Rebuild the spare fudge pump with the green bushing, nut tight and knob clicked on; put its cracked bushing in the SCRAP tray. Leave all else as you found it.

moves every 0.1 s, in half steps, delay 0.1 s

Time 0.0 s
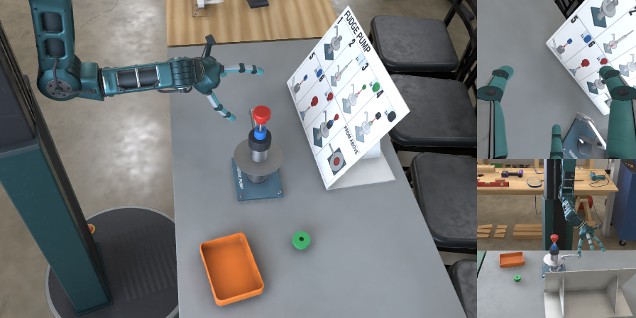C550 R502719497572563530549484414148t500416653i573542653m427542653e405674453

hold
R500484500t500506500i495497500m505497500
R501458497t500512500i490494500m510494500
R502434492t500511500i490494500m510494500
R504420483t500509500i491495500m509495500
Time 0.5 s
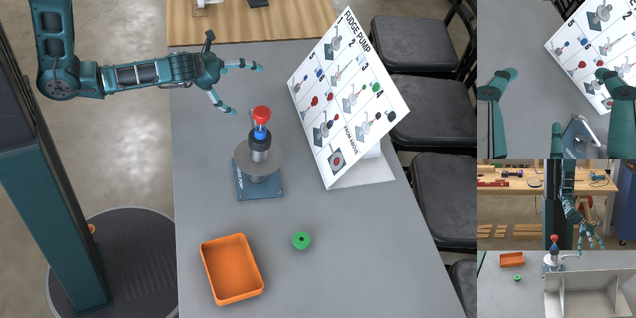C550 R502714497572563530549484414134t500425653i565538653m435538653e404674453

R506422477502506503500t500506500i491495500m509495500
R510432472505518508500t500505500i491495500m509495500
R511446469508530516500t500505500i491495500m509495500
R513454468511540521500t500507500i491495500m509495500
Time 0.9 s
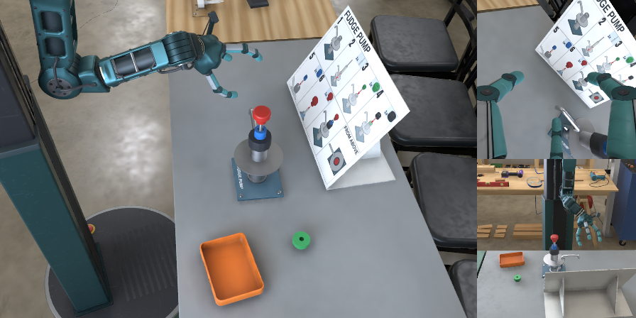C550 R503699491571565526543488410111t500433653i554531653m446531653e406674455

R511460466514546525500t500508500i490494500m510494500
R512464464515548526500t500508500i490494500m510494500
R513468458513550527500t500508500i490494500m510494500
R514472452513550527500t500508500i496498500m504498500
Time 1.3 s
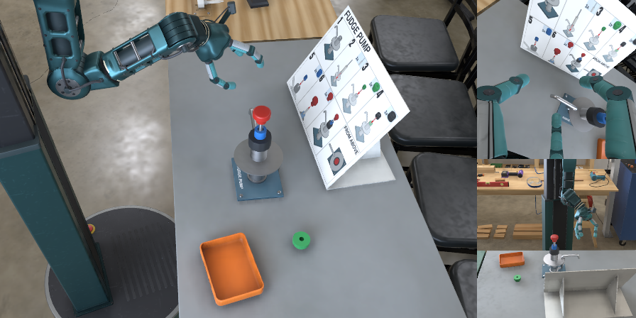C550 R506691483564576510512503401087t500443653i543525653m457525653e410675455

R515472450515548526500t500508500i496498500m504498500
R517472449515548526500t500509500
R517474449513548527500t500504499i492496498m508496498
R517474449512550526500t500515497i479488494m521488494
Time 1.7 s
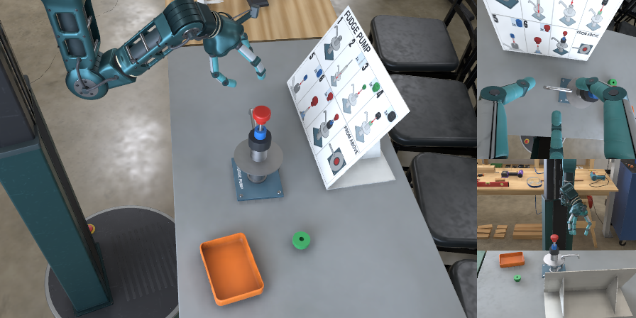C550 R509685471548588498472513405071t500454653i537521653m463521653e423676456

R517474449512550526500t500503500i498499500m502499500
R517474446513548527500i507504502m493504502
R517474446513548527500
R517476446513548527500
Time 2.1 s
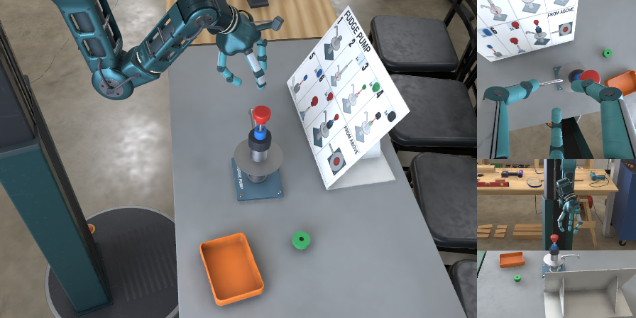C550 R512679460528596493438513422066t500458653i535520653m465520653e439674455

R517476446513548527500i502501500m498501500
R516476444513548527500
R515480450512544523500
R513486458510538520500
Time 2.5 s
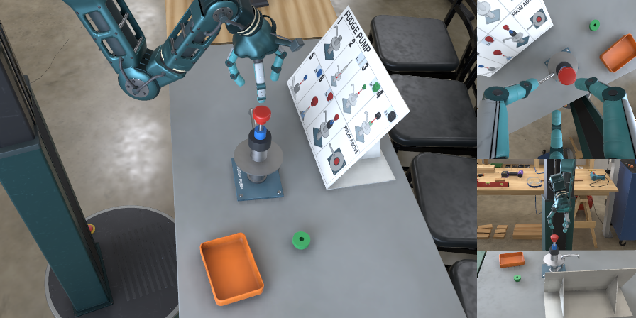C550 R514675450510599496416506445069t500457653i537522653m463522653e451671451

R509498470507528515500
R505510482504516509500
R502514492501508504500
R501508497
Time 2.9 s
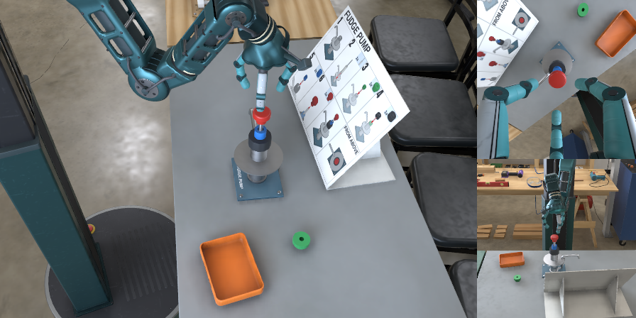C550 R515676444500600501408500461069t500457653i537522653m463522653e457668448

hold
hold
R501520497t500504500i497498500m503498500
R499540496t500505500i495497500m505497500
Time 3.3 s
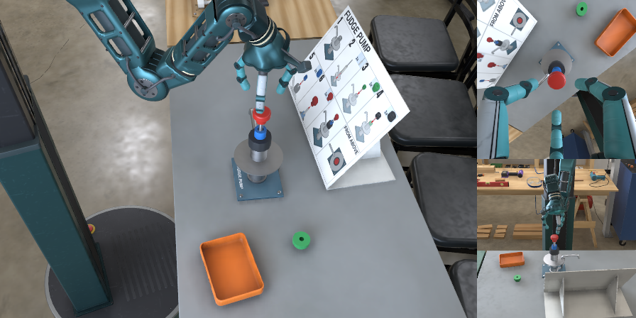C550 R516677444500600500408500462068t500458653i537521653m463521653e456668448

R499552496t500505500
R498550497t500504499i495497499m505497499
R499546498t500513497i485491495m515491495
R500538500t500504499i495497499m505497499
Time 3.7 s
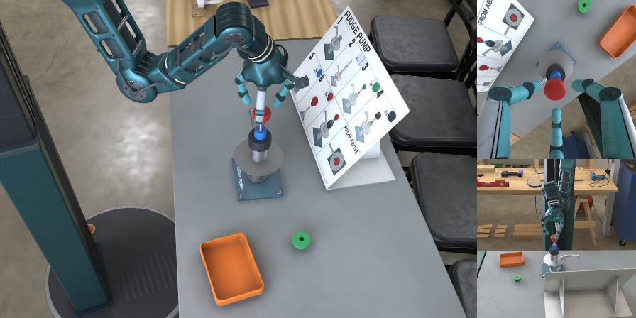C550 R515688443499600500408500462050t500466652i529517651m471517651e449671449

R500522500t500498501i503502501m497502501
hold
hold
hold
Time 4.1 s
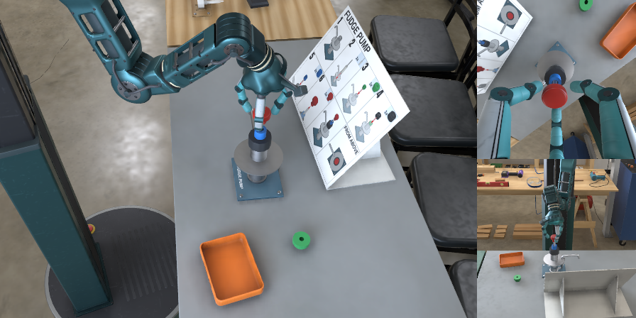C550 R515691443500600500408500462054t500465652i530518652m470518652e447672450

Rt500503500i498499500m502499500
R501500502500498500500t500509500i492496500m508496500
Rt500512500i490494500m510494500
Rt500511500i490494500m510494500
Rt500503498i497498498m503498498
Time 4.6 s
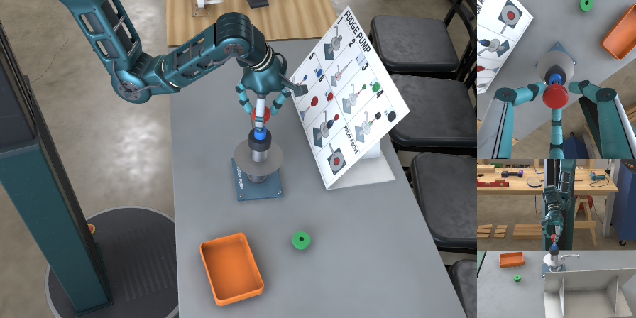C550 R516691443500600500408500461039t500472653i524514653m476514653e448672450

R497498499500502500500t500513493i484491491m517490491
R499488498t500525486i471483480m530483480
R499476498t500530483i466481476m534480475
R499464498
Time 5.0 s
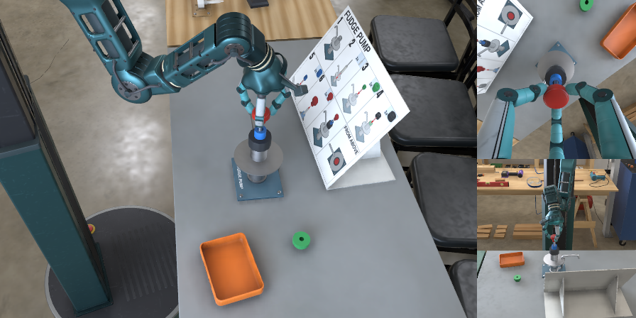C550 R516690443500600500408500462035t500474652i522513651m478513651e448672450

R497464499
R499460498
R497462499
R500476500
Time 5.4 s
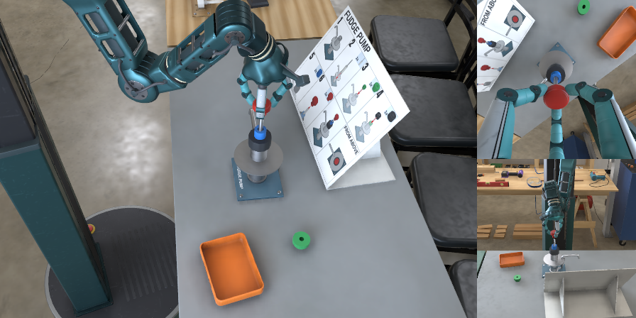C550 R515682443500600500408500462034t500474651i521512651m478513651e453669448

hold
R501500502
hold
R499500503499500498500
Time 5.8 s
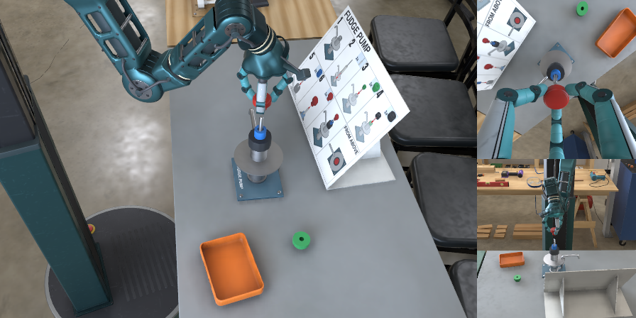C550 R516680443500600500408500462034t500474651i521512651m478513651e454669448

R503508512501496490500
R510520527500494478500
R517532541502492466500
R522538552503490457500
